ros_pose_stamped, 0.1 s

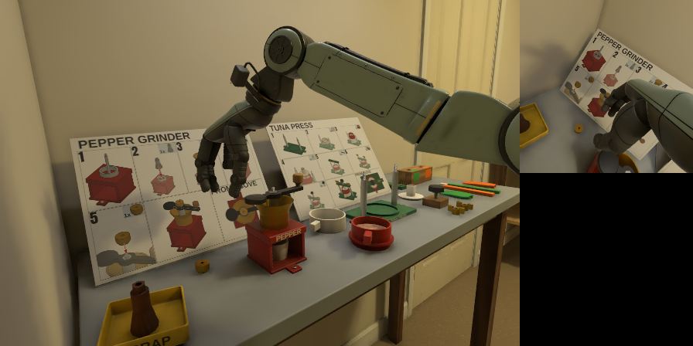R 521 240 1025, -3 18 -98, 97 24 1, 50, tips 20 22 148, 31 90 150, 8 91 150, -14 48 80. Camera 40 459 1152, 83 -53 -20, -55 -84 -5
pose: {position: {x: 0.5214, y: 0.2399, z: 1.0249}, orientation: {x: -0.612, y: -0.785, z: -0.063, w: 0.070}}
gripper: {position: 0.0496}
thumb: {thumb_x: 0.0196, thumb_y: 0.0218, thumb_z: 0.1485}
index: {index_x: 0.0312, index_y: 0.0901, index_z: 0.1498}
middle: {middle_x: 0.0084, middle_y: 0.0909, middle_z: 0.1501}
ring: {ring_x: -0.0137, ring_y: 0.0481, ring_z: 0.0796}

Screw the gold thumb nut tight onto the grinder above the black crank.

pose: {position: {x: 0.5281, y: 0.2725, z: 0.9865}, orientation: {x: -0.607, y: -0.793, z: -0.036, w: 0.041}}
gripper: {position: 0.0493}
thumb: {thumb_x: 0.0198, thumb_y: 0.0221, thumb_z: 0.1484}
ring: {ring_x: -0.0137, ring_y: 0.0481, ring_z: 0.0797}
